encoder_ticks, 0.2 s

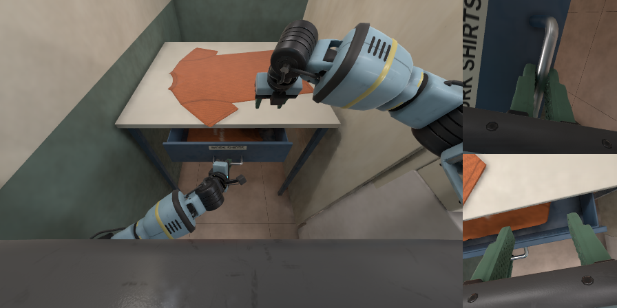R joints 112 28 -79 95 -116 89 -116, 607 -120 278, 43 -1 -90, 0 -100 1, 60. L joints 48 17 -60 100 -21 -53 -24, 534 10 38, 84 -26 -48, -50 -1 -87, 12. Torso joints 412. Base. Head 0 54. Camera 182 0 596, 58 0 -81, 0 -100 0
3323,2370,1151,3130,728,3061,732,60,2590,2244,1365,3181,1810,1440,1780,12,412,0,0,2048,2048,2667

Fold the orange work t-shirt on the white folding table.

3323,2370,1152,3127,728,3060,730,60,2637,2222,1377,3103,1846,1477,1771,0,411,0,0,2048,2049,2667
